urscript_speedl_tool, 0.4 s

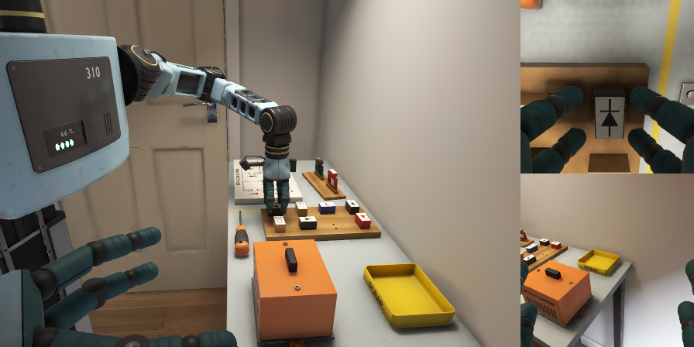R -64 178 185, 81 17 56, 57 2 -82, 112, tips 19 -66 131, 19 66 131, -19 66 131, -19 -66 131. L 43 385 745, 0 100 0, -10 0 100, 34, tips 19 24 131, 19 -26 131, -19 -25 131, -19 25 131. Base. Camera 435, 0 37 93, 100 -1 0

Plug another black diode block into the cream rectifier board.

speedl(in_tool([0.000, 0.000, 0.000, 0.00, 0.00, 0.00]), a=5) # right
rq_move(0) # right
set_thumb([0.000, 0.000, 0.000]) # right
set_index([0.000, 0.000, 0.000]) # right
set_middle([0.000, 0.000, 0.000]) # right
set_ring([0.000, 0.000, 0.000]) # right
speedl(in_tool([-0.001, -0.001, 0.010, 0.00, 0.00, 0.00]), a=5) # left
rq_move(207) # left
set_thumb([0.000, -0.013, 0.000]) # left
set_index([0.000, 0.011, 0.000]) # left
set_middle([0.000, 0.011, 0.000]) # left
set_ring([0.000, -0.014, 0.000]) # left
set_base([0.000, 0.000, 0.000])
